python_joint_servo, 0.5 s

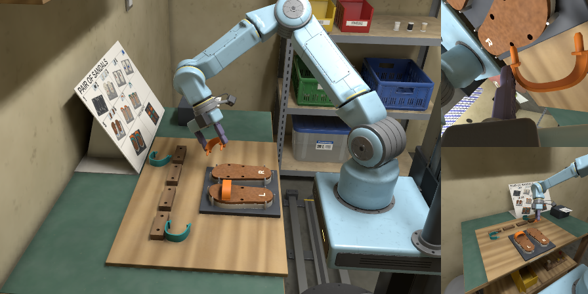R joints 49 47 58 102 -45 96 -72, 463 -43 118, -50 31 -81, 70 -41 -58, 65. Torso joints 509. Camera 412 987 718, 5 -86 -52, -100 -6 2
arm.servo_j([0.854, 0.826, 1.019, 1.783, -0.794, 1.677, -1.256])
arm.gripper.move(0.065)
torso.move(0.509)

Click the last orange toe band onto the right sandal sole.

arm.servo_j([0.531, 0.768, 0.758, 1.712, -0.828, 1.957, -0.724])
arm.gripper.move(0.053)
